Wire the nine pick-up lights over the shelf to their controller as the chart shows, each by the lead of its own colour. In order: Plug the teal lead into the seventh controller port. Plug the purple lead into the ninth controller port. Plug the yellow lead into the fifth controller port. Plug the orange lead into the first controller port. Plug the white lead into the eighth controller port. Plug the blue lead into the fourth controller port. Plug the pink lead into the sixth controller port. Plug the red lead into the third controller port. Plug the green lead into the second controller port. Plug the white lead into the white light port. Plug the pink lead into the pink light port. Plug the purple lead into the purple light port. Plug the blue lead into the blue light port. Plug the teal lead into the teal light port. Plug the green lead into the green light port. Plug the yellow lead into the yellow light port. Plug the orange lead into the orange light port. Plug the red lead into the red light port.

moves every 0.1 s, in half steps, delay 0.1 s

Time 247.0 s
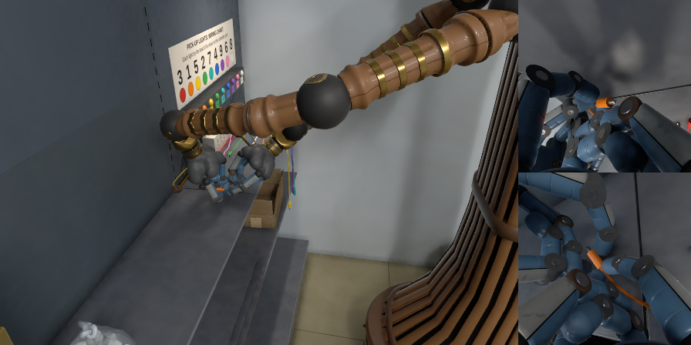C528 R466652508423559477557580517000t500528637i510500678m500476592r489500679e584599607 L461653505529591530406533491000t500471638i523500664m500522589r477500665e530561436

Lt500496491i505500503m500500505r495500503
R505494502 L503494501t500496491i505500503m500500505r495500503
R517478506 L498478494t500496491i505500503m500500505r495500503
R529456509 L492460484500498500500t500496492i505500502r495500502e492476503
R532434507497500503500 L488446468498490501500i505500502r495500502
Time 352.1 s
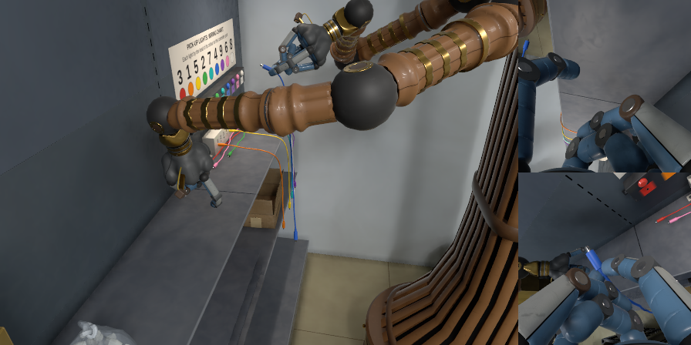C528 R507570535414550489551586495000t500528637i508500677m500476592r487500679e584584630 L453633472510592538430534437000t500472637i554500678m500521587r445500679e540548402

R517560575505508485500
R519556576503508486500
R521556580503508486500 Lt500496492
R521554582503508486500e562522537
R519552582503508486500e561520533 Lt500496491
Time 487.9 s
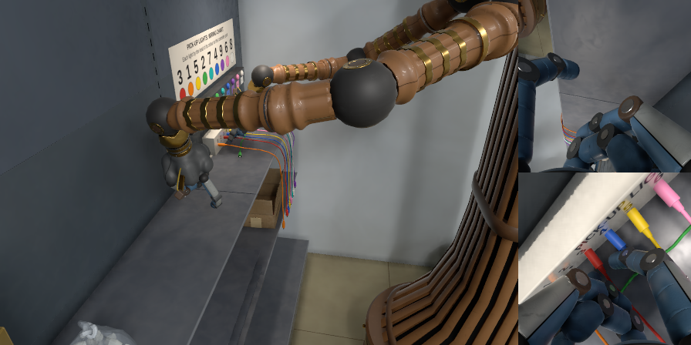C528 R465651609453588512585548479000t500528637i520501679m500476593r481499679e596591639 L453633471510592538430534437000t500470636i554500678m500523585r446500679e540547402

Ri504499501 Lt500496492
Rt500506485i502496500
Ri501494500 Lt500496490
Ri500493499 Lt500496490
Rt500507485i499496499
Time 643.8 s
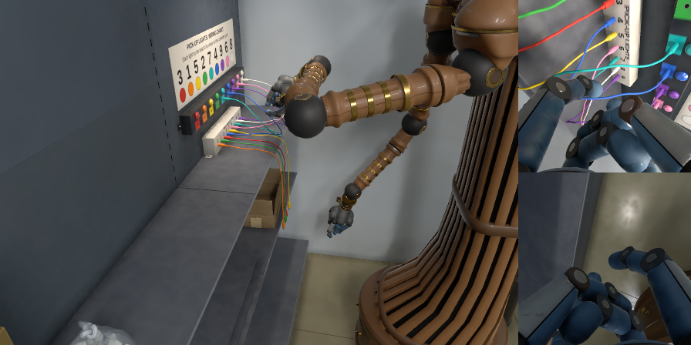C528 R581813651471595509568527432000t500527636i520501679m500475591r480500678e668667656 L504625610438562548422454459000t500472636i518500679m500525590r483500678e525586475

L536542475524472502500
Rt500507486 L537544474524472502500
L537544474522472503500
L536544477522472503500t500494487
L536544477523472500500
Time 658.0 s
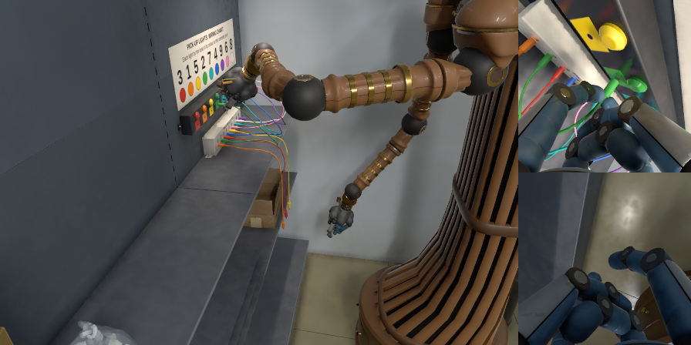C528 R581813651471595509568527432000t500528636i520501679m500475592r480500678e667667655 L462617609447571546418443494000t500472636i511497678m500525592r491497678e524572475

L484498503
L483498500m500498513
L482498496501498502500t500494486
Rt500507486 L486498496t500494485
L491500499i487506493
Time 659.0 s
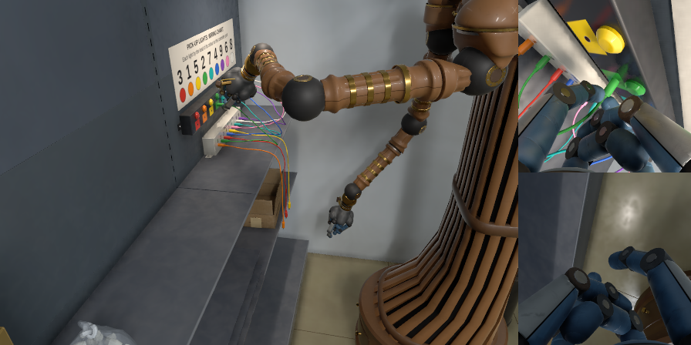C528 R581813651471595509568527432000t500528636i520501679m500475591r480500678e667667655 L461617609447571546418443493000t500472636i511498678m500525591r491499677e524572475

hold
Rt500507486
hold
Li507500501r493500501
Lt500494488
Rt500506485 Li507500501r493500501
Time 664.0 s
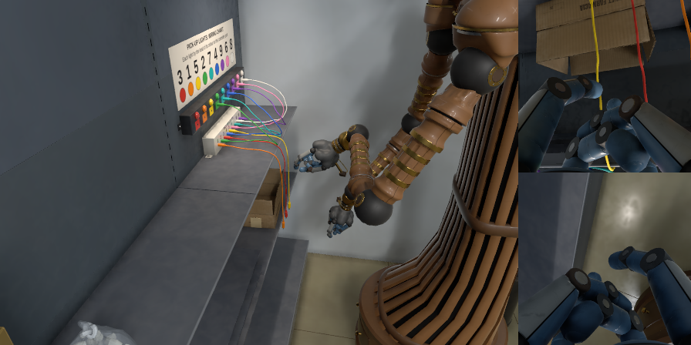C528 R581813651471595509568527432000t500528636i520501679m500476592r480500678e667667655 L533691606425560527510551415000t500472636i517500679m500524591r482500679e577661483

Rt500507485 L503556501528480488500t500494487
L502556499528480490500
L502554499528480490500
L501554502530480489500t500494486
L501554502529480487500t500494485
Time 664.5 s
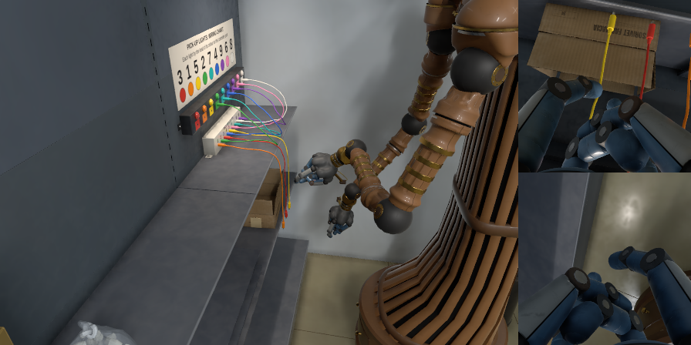C528 R581813651471595509568527432000t500528636i520501679m500476592r480500678e667667655 L533707607426561529533569436000t500472636i517500679m500524591r482500679e591668482

Rt500507486 L502554499528480488500e533512503
L502554499526480489500
L501550502524482491500
L503544501523484492500
Rt500506485 L502534499519488493500t500493486
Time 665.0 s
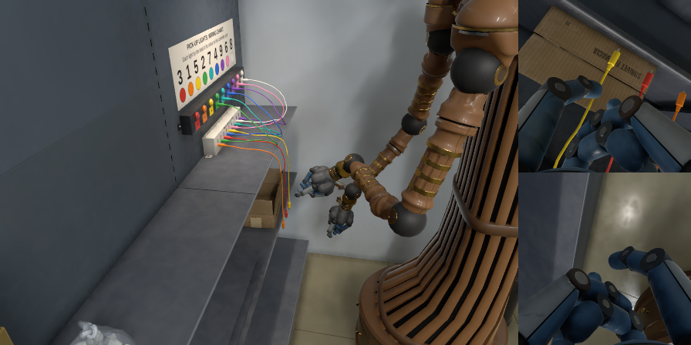C528 R581813651471595509568527432000t500528637i520501679m500476592r480500678e667667655 L533723608427562530551578464000t500472636i517500679m500525591r482500679e602672484

L501522497513492495500
L501510497
L502502499501500497500
hold
hold
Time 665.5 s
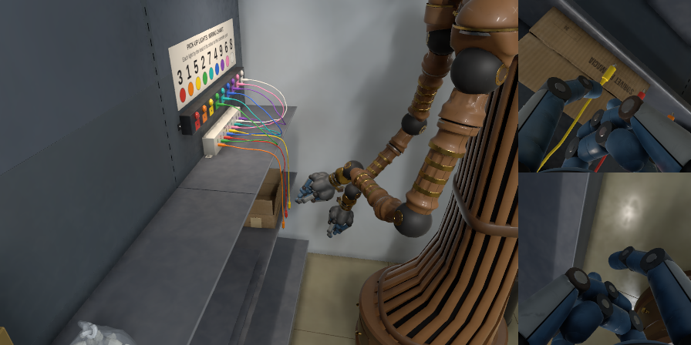C528 R581813651471595509568527432000t500527636i520501679m500475592r480500678e667667655 L533728608428562532556579475000t500472636i517500679m500525591r482500679e606673484

Rt500507486 L484508503501500504500
L469518509501500508500
L464526513500500506500
L464526513499500504500t500494486
L474520509t500494487
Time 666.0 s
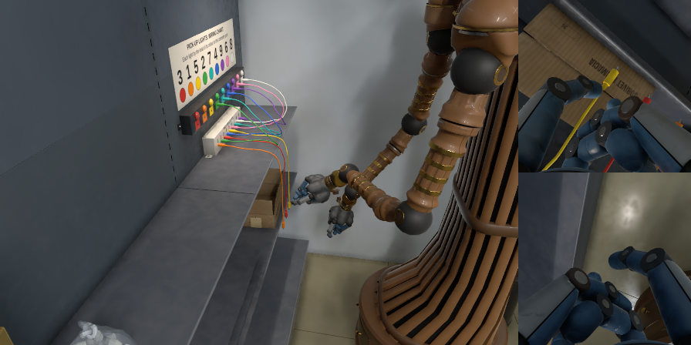C528 R581813651471595509568527432000t500528636i520501679m500475592r480500678e667667655 L527732610426559532554580475000t500472636i517500679m500524591r482500679e608674489

L483512506
L490506501t500494486
hold
hold
Rt500507486
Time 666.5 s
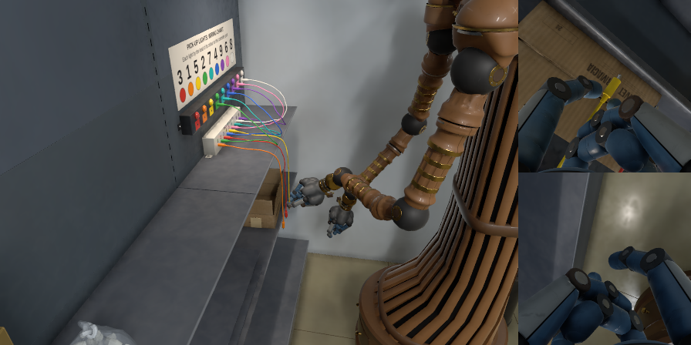C528 R581813651471595509568527432000t500527636i520501679m500476592r480500678e667667655 L523736612425559532553581475000t500472636i517500679m500524591r482500679e607674493

Li492500498r507500499
L502498499r509500498
Rt500507485 Li491500497r509500497
Li490500496r511500495
Li490501496r512499494
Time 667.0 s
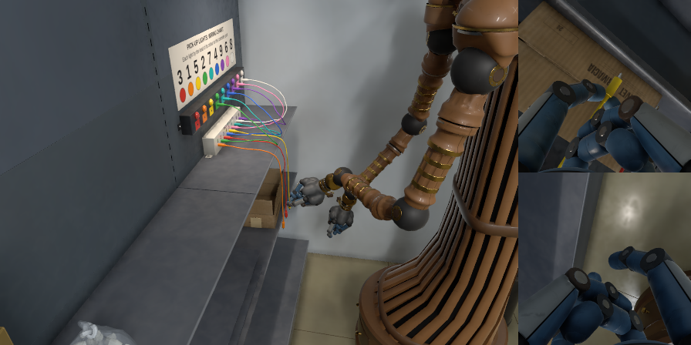C528 R581813651471595509568527432000t500528637i520501679m500475592r480500678e667667655 L523736612425559532553581475000t500472636i511500677m500524591r488500678e607674493

Li490501496r512499494
Li488501494r514499492
Rt500507486 Li485501492r515499491
Lt500494488i485502491
hold
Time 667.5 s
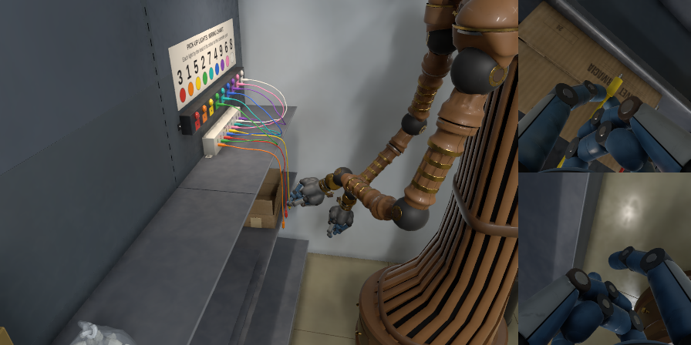C528 R581813651471595509568527432000t500528637i520501679m500476592r480500678e667667655 L523736612425559532553581475000t500472636i510500678m500524592r489500678e607674493

hold
Rt500506485 L518482490501500502500
L534462483497502503500
L535440485491506510500
L528424488484512514500
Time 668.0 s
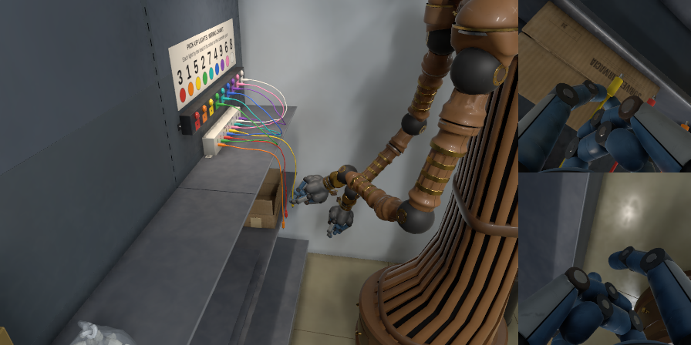C528 R581813651471595509568527432000t500527636i520501679m500475591r480500678e667667655 L528728610424557532549582471000t500472637i510500678m500524592r489500678e609674488

L517416494479514518500
L509414497475516519500
Rt500507486 L508414499473518520500
L508414499474516522500
L508414499476516521500
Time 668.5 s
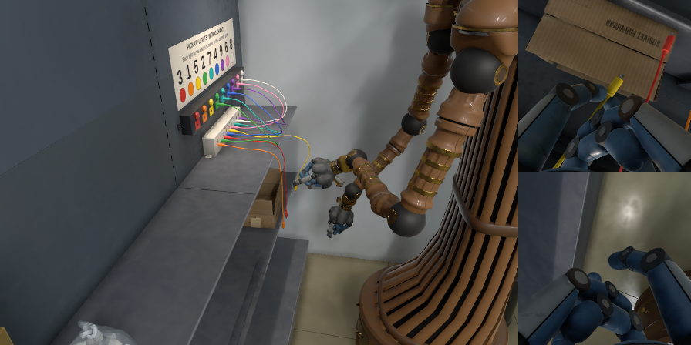C528 R581813651471595509568527432000t500527636i520501679m500475592r480500678e667667655 L531707609420551532530580449000t500472637i510500678m500524592r489500678e601672483

L508414497476516521500
L506416498476516521500
L506418498475518519500
L503422497475518519500e446476496
L501424496475516519500
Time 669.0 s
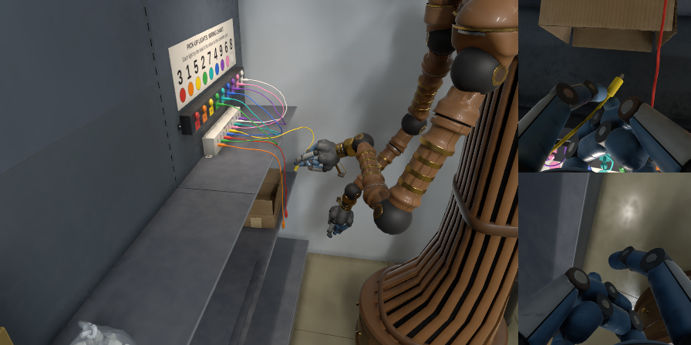C528 R581813651471595509568527432000t500527636i520501679m500476592r480500678e667667655 L533684609417543535505569428000t500472637i510500678m500524592r489500678e590667481

L499428496473518518500
Rt500507486 L499434496473518518500
L496438495474518516500
L495442493473518514500
Rt500507485 L491446493473518514500
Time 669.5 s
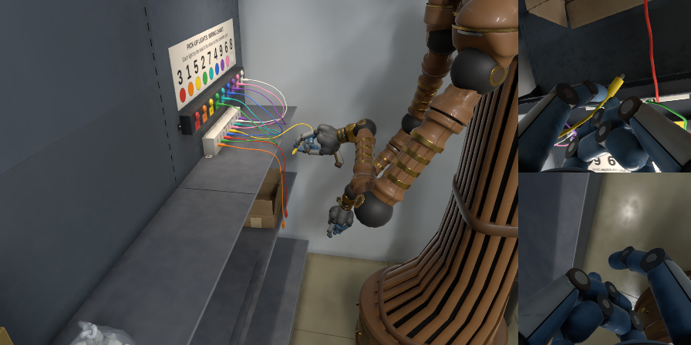C528 R581813651471595509568527432000t500528637i520501679m500475592r480500678e667667656 L532666609417539539481547414000t500472637i510500678m500524592r489500678e574659480

L491450493473518514500
L488452491472516512500e441452495
L486454490472516510500
L487456492470518511500
Rt500507486 L488456491471518513500
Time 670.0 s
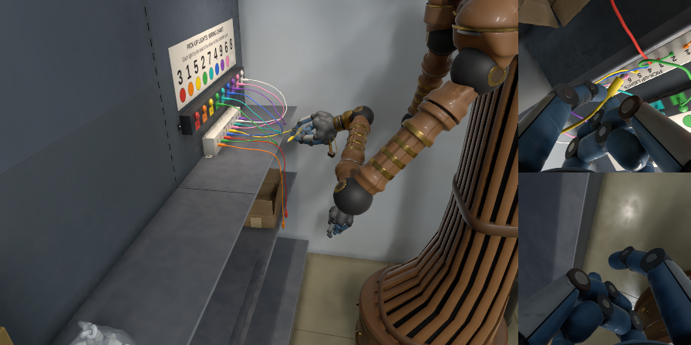C528 R581813651471595509568527432000t500528636i520501679m500476592r480500678e667667655 L529653607419540543461519410000t500472637i510500678m500524592r489500678e559647479

L488456491472518512500
L488456491472518510500
L487456492470518511500
Rt500506485 L487454492470518511500
L487456492472518510500
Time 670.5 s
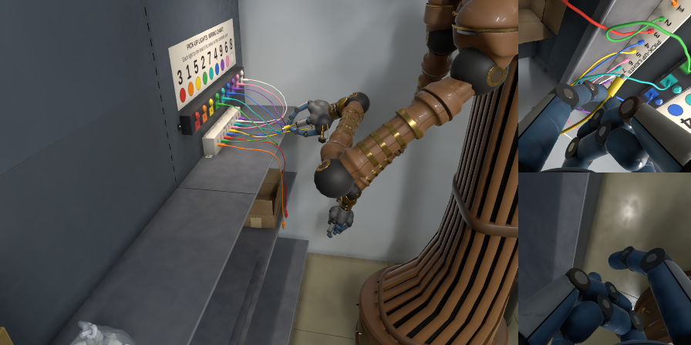C528 R581813651471595509568527432000t500528637i520501679m500476592r480500678e667667655 L525641606422543545445488417000t500472637i510500678m500524592r489500678e545631478

L488456489472518510500e456426496
L488456489470518511500
L487454492471518513500
L489454493472518512500
Rt500507486 L489456493472516510500
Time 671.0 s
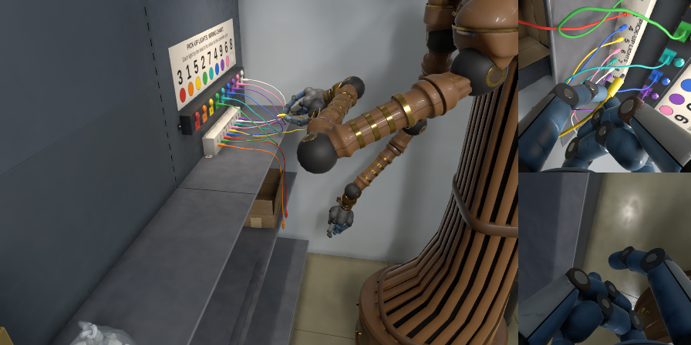C528 R581813651471595509568527432000t500527636i520501679m500475592r480500678e667667656 L521629604425547546435459435000t500472637i510500678m500524592r489500678e533611478

L488456491472516510500
L488456491470518511500
L486454490470518511500
L481456490471518508500
L467462484472520506500
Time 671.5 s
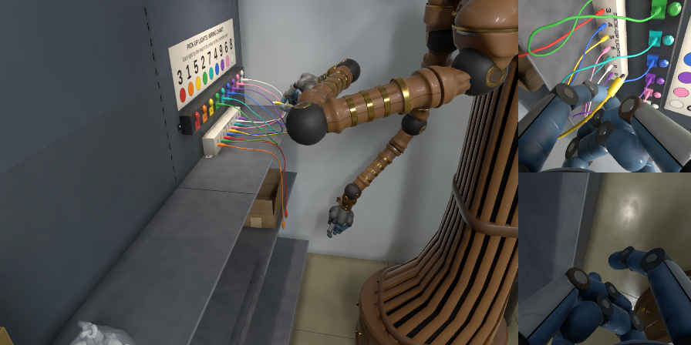C528 R581813651471595509568527432000t500528636i520501679m500475592r480500678e667667656 L517617602427552544432437462000t500472637i510500678m500524592r489500678e526589477

L451468477473522501500
L431480467478522491500
L413492459483520483500
Rt500507486 L404502456489516481500
L402510458492514477500e517476441
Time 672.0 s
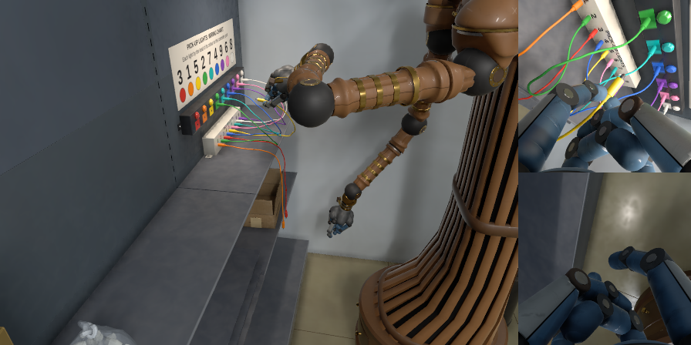C528 R581813651471595509568527432000t500528636i520501679m500476592r480500678e668667656 L499613595439565545424436490000t500472637i510500678m500524592r489500678e526571463

L402514463496512476500e514482457
Rt500507485 L402514469497510480500
L409512483498506488500
L421510498500504494500
L439506507
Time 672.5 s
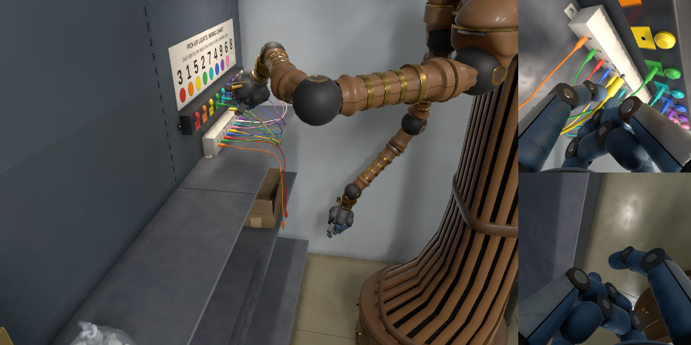C528 R581813651471595509568527432000t500528636i520501679m500475591r480500678e667666655 L473617588455577546414449500000t500472637i510501678m500524592r489500678e529567454

L458504507
Rt500507486 L480502503500498500500
hold
hold
hold
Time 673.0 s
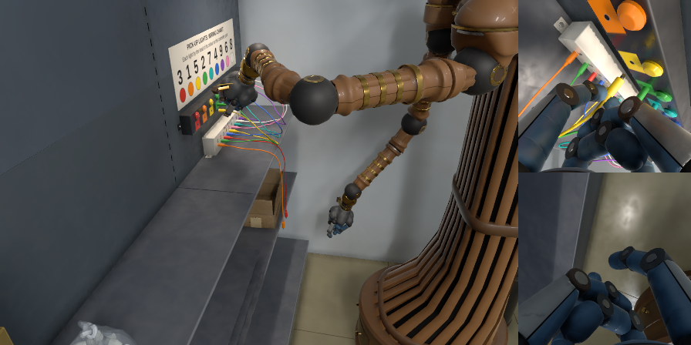C528 R581813651471595509568527432000t500528637i520501679m500476592r480500678e667666655 L465618590456577546413450501000t500472637i510501678m500524592r489500678e527568458

Rt500506485 L496498499
L490498501501500497500
L487498505502498495500
L487500505501498496500
L492500501501500496500
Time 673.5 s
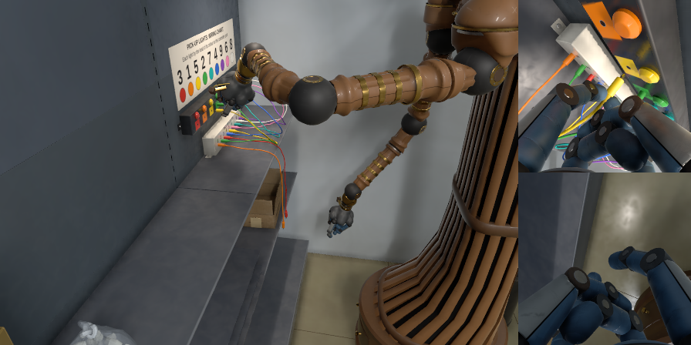C528 R581813651471595509568527432000t500527636i520501679m500475592r480500678e667667655 L462618591458578546412453499000t500472637i510501678m500524592r489500678e527568459

L494498500
Rt500507486 L496496499499500498500
L496498499
L496498501
L499500503
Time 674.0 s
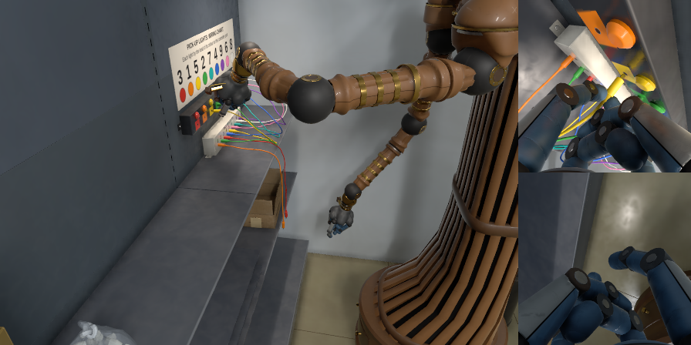C528 R581813651471595509568527432000t500528636i520501679m500475592r480500678e667667655 L460618591460579546411455500000t500472637i510501678m500524592r489500678e526568462

L498498501e497496510
L495498498e499496503
Re496504501 L493496498
L494496500
L494494500
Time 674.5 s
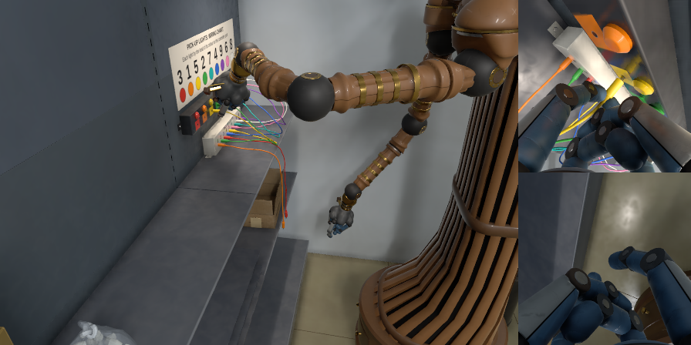C528 R581813652471595509568527432000t500527636i520501679m500476592r480500678e668667656 L459618592460579546411455500000t500472637i510499678m500524592r489498678e526567462

Rt500507486
hold
hold
Rt500507485 L494498500
L490498501
L486498503
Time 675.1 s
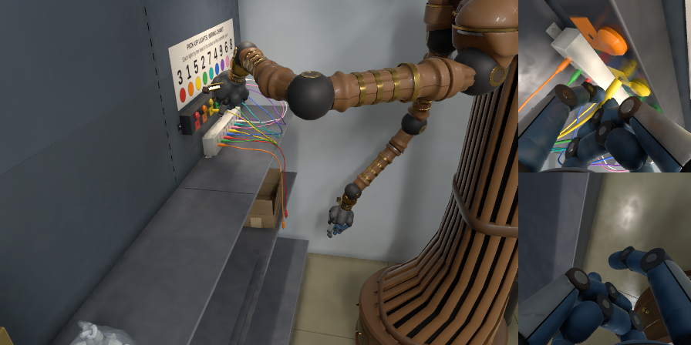C528 R581813651471595509568527432000t500528637i520501679m500475592r480500678e667667656 L458618592460579546411455500000t500472637i510497678m500524592r489496678e526567463

L484496502
L483496500501498502500i493505496r514508492
Rt500507486 L482498498r515511491
Lt500494486
L491498499t500494485r515511491
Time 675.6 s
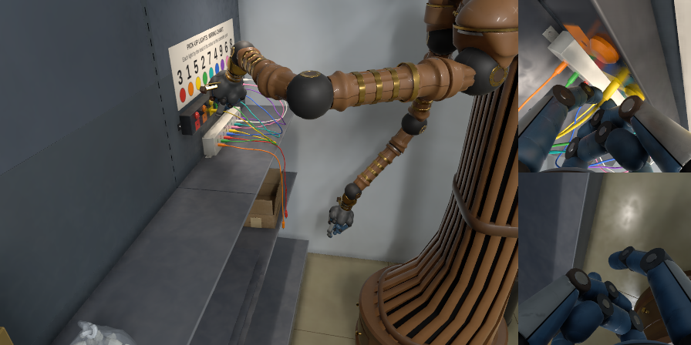C528 R581813651471595509568527432000t500528637i520501679m500476592r480500678e667667656 L456617592460579546411455500000t500472637i511494678m500524592r490495678e526567465

L497500499i491506495
Rt500506485 L505502496t500494488r514511491
L509502497
L511502496
hold
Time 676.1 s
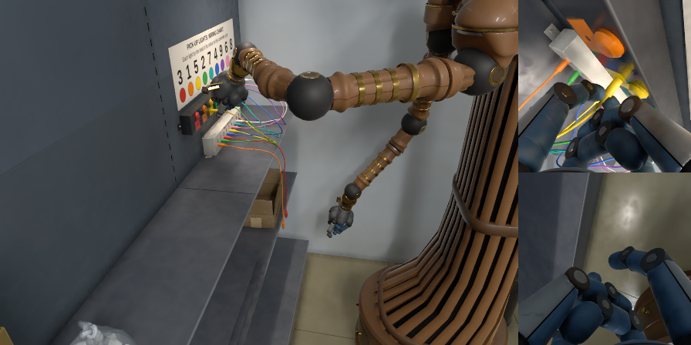C528 R581813651471595509568527432000t500528636i520501679m500475591r480500678e667667656 L457618593459579546411454499000t500472637i512500679m500524592r491501677e526567464

hold
Lt500493485i491500495r514505491
Rt500507486 Li492501495r514506490
Lt500494488i507500501r493500501
Li507499501r493499501
Li507498501r493498501
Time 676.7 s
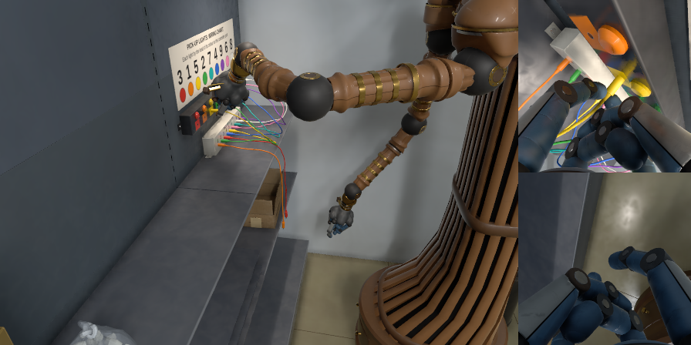C528 R581813651471595509568527432000t500528636i520501679m500475592r480500678e667667656 L458618592459579546411454499000t500472637i513502678m500524592r490503677e526567463

Lt500494487i504499500r493499501
Lt500493486i500499500r497499500
Lt500493485
Li498500500r501499500
Lt500494485m500499513r501499501
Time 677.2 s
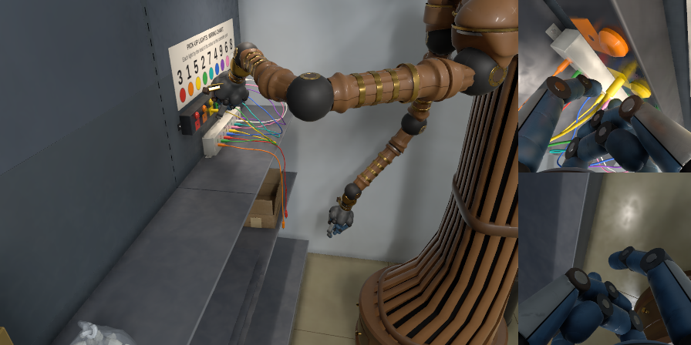C528 R581813651471595509568527432000t500527636i520501679m500476592r480500678e667667656 L458618592459579546411454499000t500472636i518500679m500524591r482501678e526567463

Rt500507486
Lt500493486
hold
Rt500507485
hold
L506496498
L523484494
L543472489
Rt500507486 L566470483
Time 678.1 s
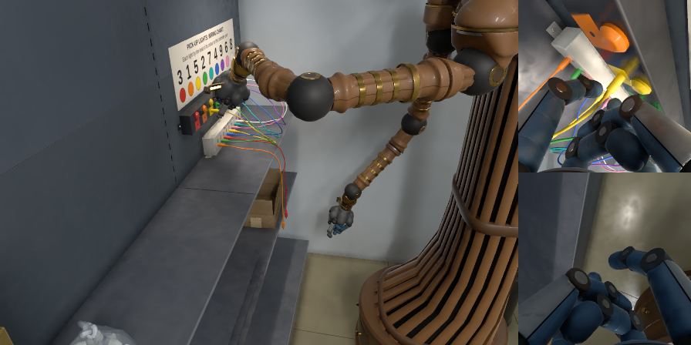C528 R581813651471595509568527432000t500528636i520501679m500476592r480500678e667667656 L461616591459579546411454499000t500472637i517500679m500525591r483500679e527566460

L584474479e511484466
L594486477504498499500e514490461
L596500477506492500500t500493487
Rt500506485 L582520479513484500500
L564538484519476500500t500494486
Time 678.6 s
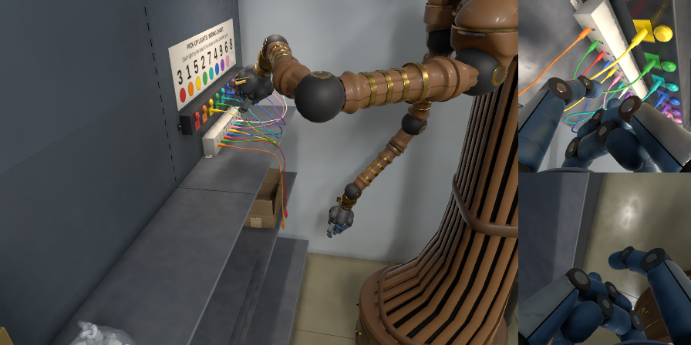C528 R581813651471595509568527432000t500528637i520501679m500476592r480500678e668667656 L482612586457577547412453495000t500472637i517500679m500524592r483500679e530564450

L550544484522472501500t500494485
L542544487522472503500
L541544490522472503500
L541544490522472503500
Rt500507486 L541542490522472503500
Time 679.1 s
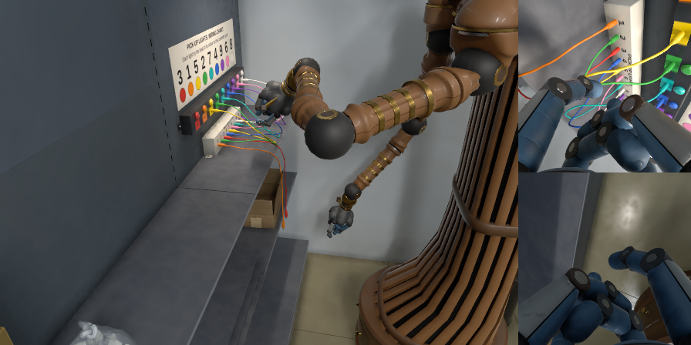C528 R581813651471595509568527432000t500527636i520501679m500475592r480500678e667667656 L496624582442566549418458461000t500473636i517500679m500525592r483500679e536591444

L541544490522472503500t500493486
L541544490522472503500
L541544490522472503500
L539544490522470503500
L539544490520470503500
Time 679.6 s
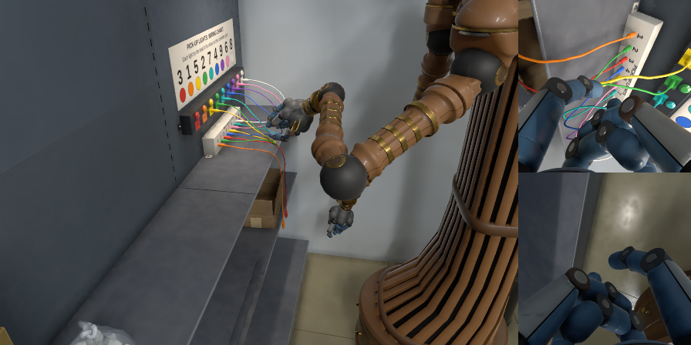C528 R581813651471595509568527432000t500528636i520501679m500475592r480500678e667667656 L506636579429554545434469432000t500472636i517500679m500525592r483500679e547619446

L541544490520472503500
L539544490522472503500
L539544490522470503500
Rt500507486 L539544490522470503500
L535546492522472501500
